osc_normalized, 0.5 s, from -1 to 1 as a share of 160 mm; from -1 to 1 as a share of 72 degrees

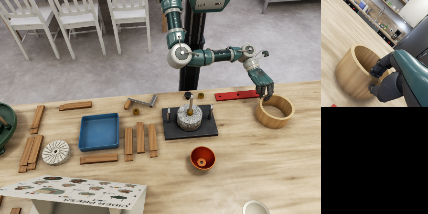R 467 244 72, 43 14 -89, 83 33 45, 8, tips 10 34 123, 23 57 125, 8 58 127, -11 43 56, -22 42 51. Base. Camera 1123 -265 903, -61 2 -79, 7 100 -3

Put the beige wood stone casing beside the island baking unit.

[0.000, 0.000, 0.000, 0.000, 0.000, 0.000, 0.22, 0.020, -0.096, 0.007, 0.008, 0.102, 0.007, -0.005, 0.099, -0.006, 0.008, -0.019, 0.037, 0.001, -0.010, 0.030, 0.000, 0.000, 0.000]
